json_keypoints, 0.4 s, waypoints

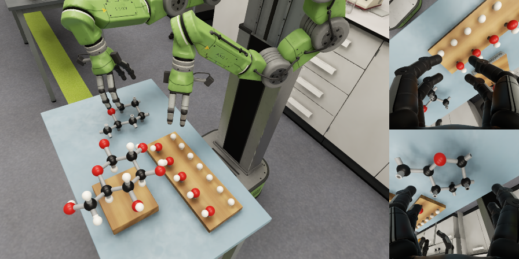R 496 -103 129, -25 21 -94, -74 -67 5, 126, tips 18 -71 147, 18 70 147, -18 70 147, -18 -70 147. L 419 101 136, 22 18 -96, 61 75 28, 43, tips 18 31 147, 18 -28 147, -18 -28 147, -18 28 147. Base. Camera 781 573 716, -47 -50 -73, -78 62 8
{"right": {"points": [526.5, -128.9, 242.5, 550.0, -54.8, 125.6, 442.0, -152.0, 132.8], "thumb": [18.4, -71.0, 146.8], "index": [18.4, 70.5, 146.6], "middle": [-18.4, 70.4, 146.6], "ring": [-18.4, -70.4, 146.6]}, "left": {"points": [393.0, 80.1, 250.7, 438.2, 124.7, 144.1, 400.2, 78.1, 126.9], "thumb": [18.4, 30.8, 147.0], "index": [18.4, -27.8, 146.9], "middle": [-18.4, -27.8, 146.9], "ring": [-18.4, 27.8, 146.9]}, "base": [0.0, 0.0, 0.000]}

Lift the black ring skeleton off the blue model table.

{"right": {"points": [543.3, -116.9, 219.9, 551.5, -34.1, 106.8, 468.4, -153.7, 107.0], "index": [18.4, 70.7, 146.5], "middle": [-18.4, 70.7, 146.5], "ring": [-18.4, -70.7, 146.5]}, "left": {"points": [394.2, 72.2, 235.2, 426.0, 126.1, 128.7, 432.1, 69.3, 117.7], "thumb": [18.4, 26.9, 146.2], "index": [18.4, -27.1, 146.6], "middle": [-18.4, -27.1, 146.6], "ring": [-18.4, 27.1, 146.6]}}
